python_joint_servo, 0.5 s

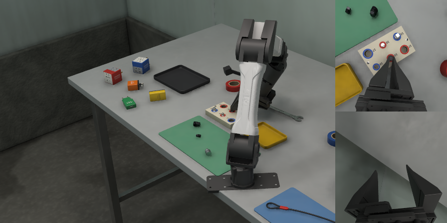R joints 0 29 71 84 89 3, 398 -296 114, -7 2 -100, 5 100 2, 75. L joints 19 30 97 62 120 -73, 421 302 38, 4 52 -85, 100 -8 0, 8. Camera -1198 371 964, 86 8 -50, 4 -100 -9
right.servo_j([-0.003, 0.499, 1.240, 1.469, 1.552, 0.045])
right.gripper.move(0.075)
left.servo_j([0.338, 0.528, 1.689, 1.084, 2.098, -1.268])
left.gripper.move(0.008)

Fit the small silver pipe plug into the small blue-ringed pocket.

left.servo_j([0.337, 0.525, 1.688, 1.093, 2.095, -1.265])
left.gripper.move(0.018)
